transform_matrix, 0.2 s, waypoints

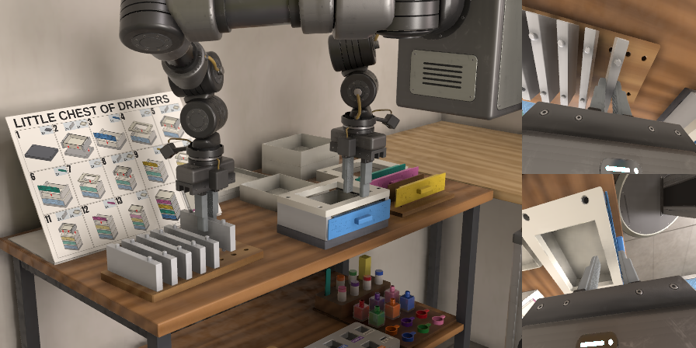R 323 14 883, 0 0 -100, -100 8 0, 33. L 455 311 855, 0 -1 -100, 0 -100 1, 13. Camera -587 1286 1361, 65 -71 -28, -74 -68 0
right matrix: -0.075 -0.997 0.003 0.323 -0.997 0.075 0.003 0.014 -0.004 -0.003 -1.000 0.883; gripper: 0.033
left matrix: 1.000 0.001 0.003 0.455 0.002 -1.000 -0.006 0.311 0.003 0.006 -1.000 0.855; gripper: 0.013

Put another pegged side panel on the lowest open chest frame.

right matrix: -0.075 -0.997 0.001 0.340 -0.997 0.075 0.002 -0.029 -0.002 -0.001 -1.000 0.895; gripper: 0.021
left matrix: 1.000 -0.008 0.000 0.446 -0.008 -1.000 -0.003 0.268 0.000 0.003 -1.000 0.881; gripper: 0.000
